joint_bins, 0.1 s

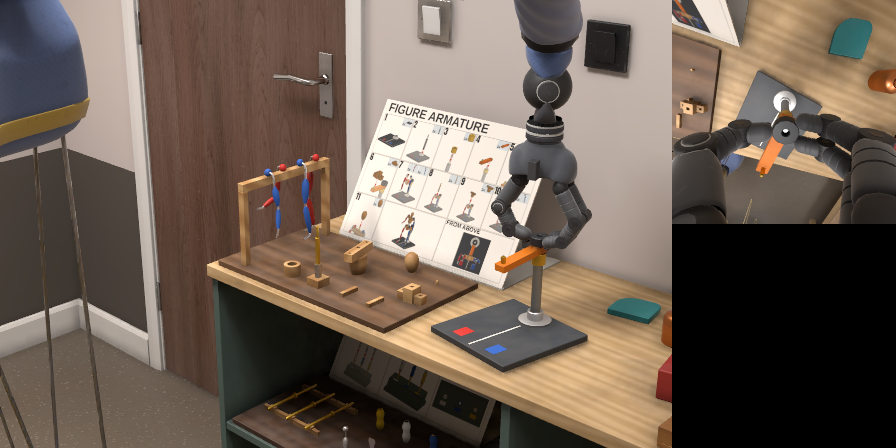R joints 86 56 -116 83 -61 1 -158, 764 -549 159, 0 0 -100, 11 -99 0, 25, tips 0 -25 159, 15 23 161, -15 23 160. Torso joints 922. Base. Camera -769 -1289 825, 75 56 -35, 60 -80 -1

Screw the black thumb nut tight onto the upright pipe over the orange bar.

125 129 133 128 126 127 153 33 128 129 128 128 129 127 128 126 128 128 128 128 128
